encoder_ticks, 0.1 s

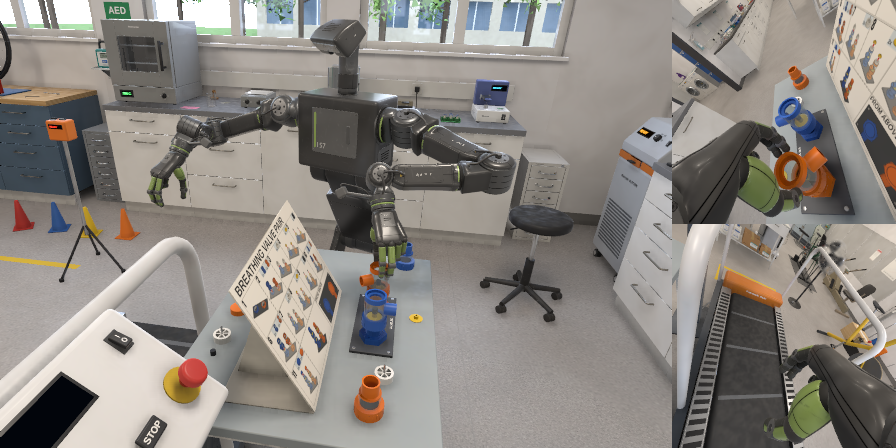R joints 21 68 -14 120 -128 78 -137, 454 -363 181, 1 3 -100, 99 -15 1, 64, tips 15 7 124, 24 86 126, 6 86 125, -10 41 66, -22 39 59. L joints 66 69 -78 131 41 -96 102, 406 317 135, -1 0 -100, -75 -66 0, 50, tips 15 -14 124, 23 -79 125, 6 -79 125, -10 -40 66, -21 -39 60. Torso joints 460. Base. Camera 1289 674 692, -79 -44 -43, -50 87 3
2290,2824,1891,3415,593,2940,486,64,15,7,124,24,86,126,6,86,125,-10,41,66,-22,39,59,2802,2829,1155,3541,2513,951,3207,50,15,-14,124,23,-79,125,6,-79,125,-10,-40,66,-21,-39,60,460,0,0,2048

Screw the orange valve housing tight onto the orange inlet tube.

2291,2823,1891,3415,593,2940,486,64,15,7,124,24,86,126,6,86,125,-10,41,65,-21,39,59,2801,2826,1155,3539,2513,947,3211,40,15,-19,124,23,-74,125,6,-75,125,-10,-40,66,-21,-39,60,460,0,0,2048
